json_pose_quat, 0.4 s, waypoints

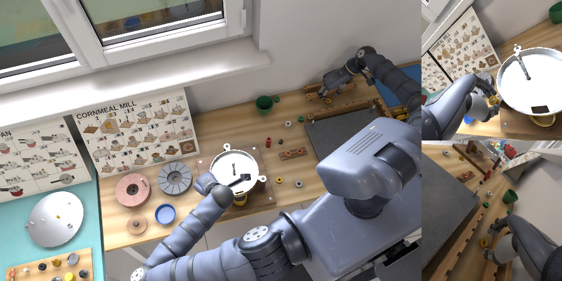R 544 -411 47, 0 0 -100, 26 97 0, 36, tips 15 22 124, 24 73 125, 7 72 125, -10 40 66, -22 39 59. L 395 223 122, 0 -1 -100, -100 -10 0, 21, tips 15 -30 124, 23 -66 125, 6 -65 124, -10 -41 65, -22 -39 59. Base. Camera -47 341 1307, 46 -15 -88, -46 -88 -9
{"right": {"position": [0.544, -0.411, 0.047], "rotation": [0.001, -0.129, -0.992, -0.002], "gripper": 0.036, "thumb": [0.015, 0.022, 0.124], "index": [0.024, 0.073, 0.125], "middle": [0.007, 0.072, 0.125], "ring": [-0.010, 0.040, 0.066], "little": [-0.022, 0.039, 0.059]}, "left": {"position": [0.395, 0.223, 0.122], "rotation": [0.002, 0.741, -0.672, 0.005], "gripper": 0.021, "thumb": [0.015, -0.030, 0.124], "index": [0.023, -0.066, 0.125], "middle": [0.006, -0.065, 0.124], "ring": [-0.010, -0.041, 0.065], "little": [-0.022, -0.039, 0.059]}, "base": [0.000, 0.000, 0.000]}

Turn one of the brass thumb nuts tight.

{"right": {"position": [0.544, -0.411, 0.048], "thumb": [0.015, 0.021, 0.124], "index": [0.024, 0.073, 0.126], "middle": [0.007, 0.072, 0.126]}, "left": {"rotation": [0.000, 0.710, -0.704, -0.002], "gripper": 0.002, "thumb": [0.018, -0.055, 0.115], "index": [0.022, -0.054, 0.122], "middle": [0.005, -0.054, 0.121], "ring": [-0.010, -0.041, 0.063], "little": [-0.021, -0.039, 0.057]}}
